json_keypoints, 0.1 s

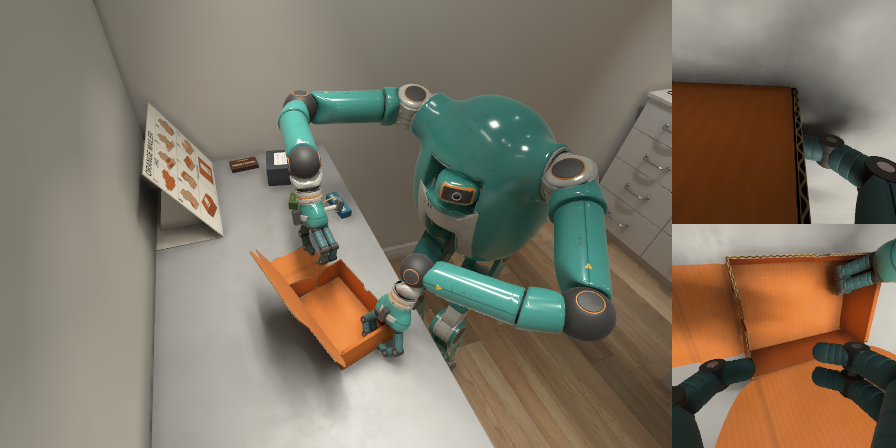R 530 -68 147, 13 35 -93, 10 93 37, 45, tips 0 -32 130, 12 30 130, -12 30 131. L 518 131 3, 36 -4 -93, 12 99 0, 5, tips 0 13 127, 12 -9 126, -12 -8 128. Base. Camera 906 429 831, -48 -56 -68, -77 64 2
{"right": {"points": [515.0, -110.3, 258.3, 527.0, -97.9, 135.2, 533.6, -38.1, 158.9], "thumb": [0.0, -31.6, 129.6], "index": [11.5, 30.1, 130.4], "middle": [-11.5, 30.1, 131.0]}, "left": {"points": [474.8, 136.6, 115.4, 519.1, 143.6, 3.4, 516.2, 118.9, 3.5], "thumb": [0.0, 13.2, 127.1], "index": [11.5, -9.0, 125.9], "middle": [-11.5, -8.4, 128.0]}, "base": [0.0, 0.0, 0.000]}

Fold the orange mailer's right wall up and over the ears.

{"right": {"points": [504.2, -154.6, 249.7, 512.3, -153.6, 125.7, 522.2, -92.2, 143.7], "thumb": [0.0, -32.1, 130.3], "index": [11.5, 30.4, 131.1], "middle": [-11.5, 30.3, 130.9]}, "left": {"points": [474.8, 137.4, 101.8, 518.0, 143.0, -10.4, 515.6, 123.1, -10.5], "thumb": [0.0, 3.3, 123.2], "index": [11.5, -5.2, 126.6], "middle": [-11.5, -2.2, 125.7]}, "base": [-0.1, 0.0, 0.000]}
